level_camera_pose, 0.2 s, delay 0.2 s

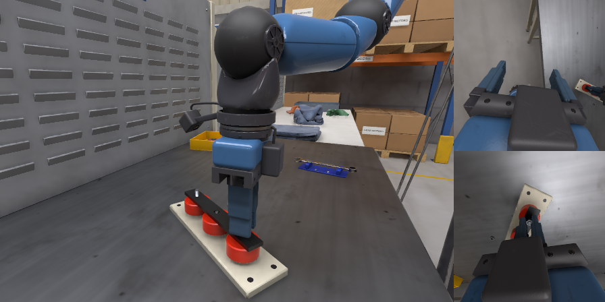R 23 184 288, 0 100 0, -38 0 -93, 12. L 295 -35 -10, -35 86 -36, -76 -4 64, 94. Base. Camera 248, 0 28 96, 100 0 0
R506546322500600500462500407012 L574491248465586464424496564094 B500500500

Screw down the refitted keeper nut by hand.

R506546322500600500403500474000
